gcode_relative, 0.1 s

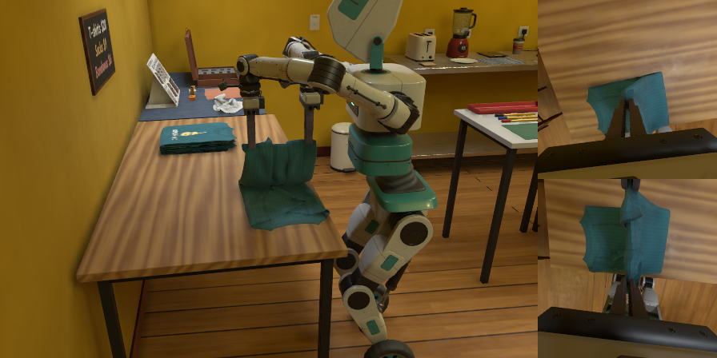R 309 103 219, 0 0 -100, 7 -100 0, 6. L 501 138 219, 0 0 -100, 7 -100 0, 9. Base. Camera 481 1563 734, -2 -91 -41, -100 3 -2

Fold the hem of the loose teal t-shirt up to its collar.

T1 G91 G1 X1.3 Y-4.8 Z0.0 A0.0 B0.0 C-0.9 S7.3
T2 G91 G1 X2.1 Y-7.2 Z0.0 A0.1 B0.1 C-0.9 S7.3
M100 (base) 0.0 0.0 0.9
